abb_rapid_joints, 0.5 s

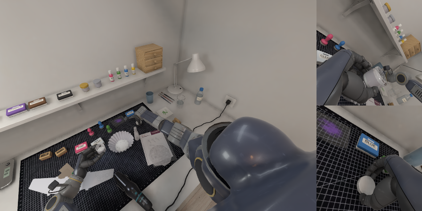R joints 24 48 -52 33 20 -37 29, 673 -299 19, 0 0 -100, 97 -26 0, 39, tips 15 19 124, 23 73 125, 6 74 125, -10 41 59, -21 40 54. L joints -56 29 94 66 65 -81 -22, 511 6 177, 0 -100 4, -100 0 0, 33, tips 15 -23 124, 21 -71 126, 3 -71 126, -12 -60 122, -28 -62 109. Torso joints 659. Camera 100 -52 765, 58 -45 -68, -61 -79 0
T_ROB_R: MoveAbsJ [23.8,47.9,-52.5,32.8,20.2,-37.2,29.4], vmax, fine, tool0;
T_ROB_R: g_MoveTo 39.1;
T_ROB_R: Set_thumb [15.0,19.2,124.2];
T_ROB_R: Set_index [23.2,73.0,125.1];
T_ROB_R: Set_middle [6.2,73.6,125.3];
T_ROB_R: Set_ring [-9.8,40.9,58.9];
T_ROB_R: Set_little [-21.0,39.9,53.7];
T_ROB_L: MoveAbsJ [-55.8,28.6,94.4,66.3,64.8,-80.5,-22.2], vmax, fine, tool0;
T_ROB_L: g_MoveTo 32.8;
T_ROB_L: Set_thumb [14.7,-23.1,124.2];
T_ROB_L: Set_index [20.7,-70.9,126.2];
T_ROB_L: Set_middle [3.3,-70.9,126.2];
T_ROB_L: Set_ring [-12.3,-59.8,121.6];
T_ROB_L: Set_little [-27.9,-61.6,109.1];
Set_torso [658.8];

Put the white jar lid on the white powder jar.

T_ROB_R: MoveAbsJ [26.9,47.8,-52.7,36.7,26.6,-38.1,17.7], vmax, fine, tool0;
T_ROB_R: g_MoveTo 24.5;
T_ROB_R: Set_thumb [16.0,39.1,120.1];
T_ROB_R: Set_index [22.2,63.5,123.2];
T_ROB_R: Set_middle [6.0,63.0,122.2];
T_ROB_R: Set_ring [-10.7,42.5,56.1];
T_ROB_R: Set_little [-21.3,41.0,51.4];
T_ROB_L: MoveAbsJ [-55.9,28.6,94.4,66.3,64.8,-80.5,-22.2], vmax, fine, tool0;
T_ROB_L: g_MoveTo 18.3;
T_ROB_L: Set_thumb [19.6,-63.1,108.2];
T_ROB_L: Set_index [19.7,-44.9,118.1];
T_ROB_L: Set_middle [4.3,-55.1,120.9];
T_ROB_L: Set_little [-27.8,-62.3,109.1];
